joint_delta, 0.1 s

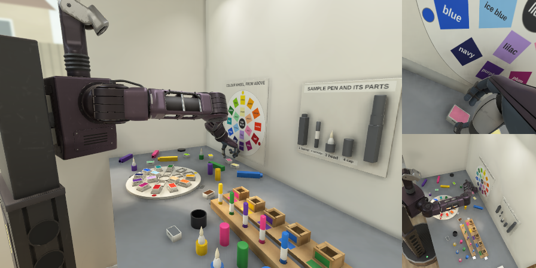R joints 88 25 -112 71 53 -60 106, 659 -146 39, 12 15 -98, 79 -62 0, 37, tips 12 15 105, 20 64 105, 5 64 105, -8 33 56, -18 33 50. Torso joints 619. Base. Camera -186 -688 349, 74 64 -19, 65 -76 -1

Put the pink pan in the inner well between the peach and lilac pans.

R483494496488488512509498t500503500i500498500m500498500r500500500l500500500 B500500500
